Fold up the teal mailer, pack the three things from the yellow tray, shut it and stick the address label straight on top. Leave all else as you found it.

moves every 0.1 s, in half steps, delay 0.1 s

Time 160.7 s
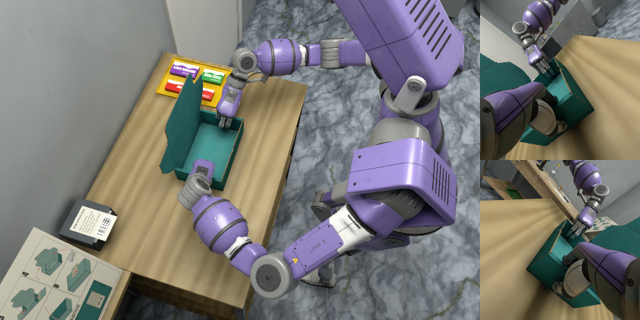C562 R483773438475597499470491405005t515537623i523557625m506556626r490543555e572730473 L467773383480597513476508403004t515462624i523443625m506442625r490457555e516720299

hold
hold
hold
hold
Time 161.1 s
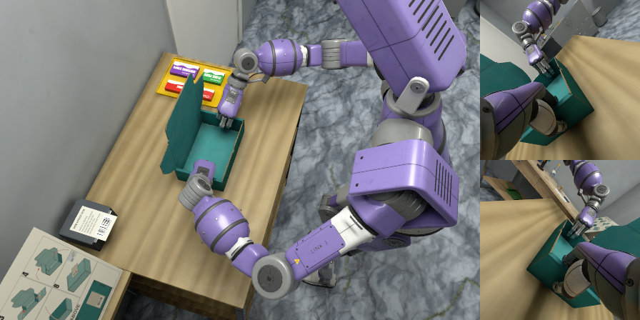C562 R484773438475597499470491405005t515537623i523557624m506557625r490543555e573730472 L468773382480597513476508403004t515462624i523443625m506442625r490457555e517720299

R500500500 L500500500500500500500
hold
hold
hold
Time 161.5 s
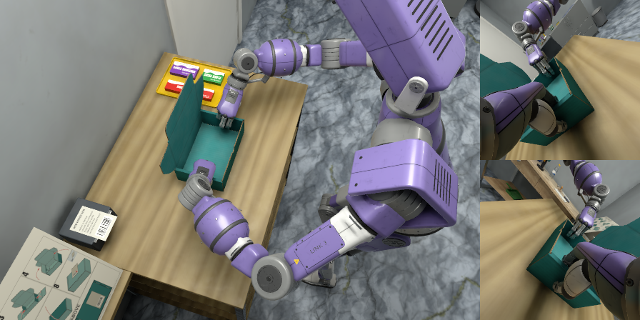C562 R484773438475597499470491405006t515536623i523557625m506557626r490543555e573730472 L467773382479597513476508403006t515463624i524443626m506441625r490457555e517720299

hold
Rt501511496i500496499m500493497 Lt501487496i499507498m500505498
Rt500503499i500499500m500498499 Lt500496499i500502499m500502499
Rt500499500i500501500m500501500 L500500500t500501500i500499500m500499500
R500500500t500499500i500501500m500501500 Lt500501500i500498500m500499500
Rt500498500i500502500m500502500 Lt500501500i500498500m500498500
Rt500498500i500503500m500502500 Lt500502500i500498500m500498500
Rt500493500i500507500m500508499r500499502 Lt500507500i500494500m500494500r500501502
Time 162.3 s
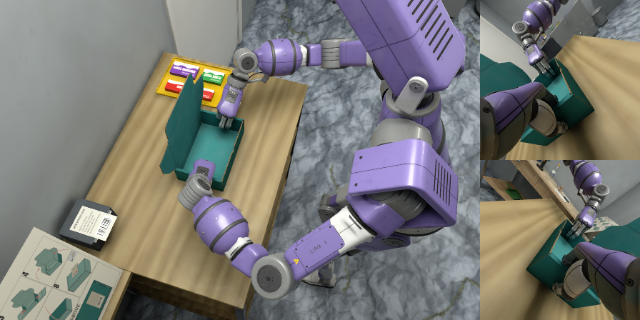C562 R484773438475597499470491405012t515533623i523560625m506560626r490543555e573730472 L467773382479597513476508403011t515465625i524440626m506439625r490457555e517720299

Rt500488501i500513501m500513500r500498506 Lt500512500i500489500m500489500r500502506
Rt500483501i500517501m500517500r500497507 Lt500511500i500490500r500502508
Rt500481501i500518500m500517500r500498506 Lm500495500r500502506
Rt500482500i500517500m500516500r500500503 Lr500500502
